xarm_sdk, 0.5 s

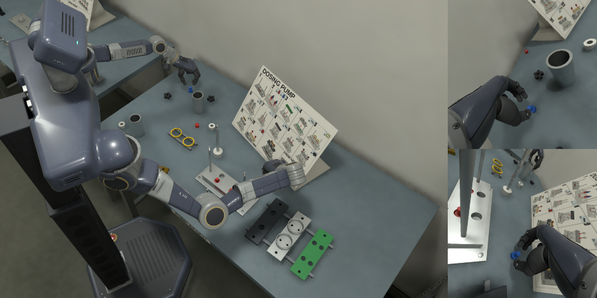R 577 -228 903, 0 1 -100, 17 99 1, 28, tips 15 25 124, 24 69 125, 6 68 125, -10 41 66, -22 40 59. L 524 391 931, 0 -1 -100, -94 34 0, 24, tips 15 -28 125, 23 -67 126, 6 -67 126, -10 -40 66, -21 -39 60. Base. Camera 65 -837 2123, 28 54 -79, 89 -46 0
right.set_servo_cartesian([576.9, -228.1, 902.8, 179.7, -0.3, 170.2])
right.set_gripper_position(250)
right.move_thumb(15.0, 25.3, 124.5)
right.move_index(24.1, 68.7, 125.4)
right.move_middle(6.4, 68.4, 125.1)
right.move_ring(-9.7, 40.5, 65.7)
right.move_little(-21.7, 39.6, 58.9)
left.set_servo_cartesian([523.5, 391.4, 930.5, -179.7, -0.4, -109.7])
left.set_gripper_position(213)
left.move_thumb(15.4, -27.6, 124.6)
left.move_index(23.4, -66.5, 125.5)
left.move_middle(6.2, -66.7, 125.6)
left.move_ring(-10.0, -40.2, 65.9)
left.move_little(-21.3, -39.2, 59.5)
base.move(0.0, 0.0, 0.0)

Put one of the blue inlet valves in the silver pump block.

right.set_servo_cartesian([576.6, -227.2, 893.6, 179.6, -0.2, 170.2])
right.move_thumb(15.1, 25.2, 124.5)
right.move_index(24.1, 68.8, 125.4)
right.move_middle(6.4, 68.4, 125.0)
right.move_ring(-9.8, 40.7, 65.6)
right.move_little(-21.6, 39.6, 59.0)
left.set_servo_cartesian([523.5, 391.3, 930.6, -179.8, -0.4, -109.7])
left.set_gripper_position(215)
left.move_thumb(15.5, -27.5, 124.6)
left.move_middle(6.2, -66.8, 125.6)
left.move_little(-21.1, -39.2, 59.8)
base.move(-0.2, -0.2, 0.0)
